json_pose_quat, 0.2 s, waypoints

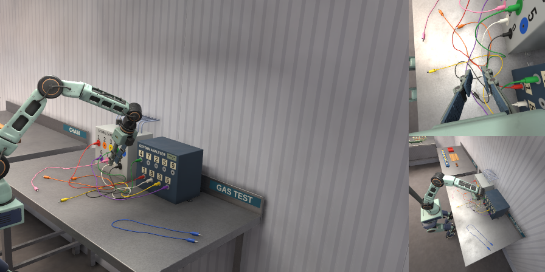R 542 -66 167, -2 44 -90, 100 8 2, 26. Base. Camera -485 -1447 741, 75 62 -24, 65 -76 8
{"arm": {"position": [0.542, -0.066, 0.167], "rotation": [0.163, -0.658, -0.718, -0.160], "gripper": 0.026}, "base": [0.000, 0.000, 0.000]}

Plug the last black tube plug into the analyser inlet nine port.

{"arm": {"position": [0.527, -0.114, 0.147], "rotation": [0.181, -0.537, -0.814, -0.125]}, "base": [0.000, 0.000, -0.001]}
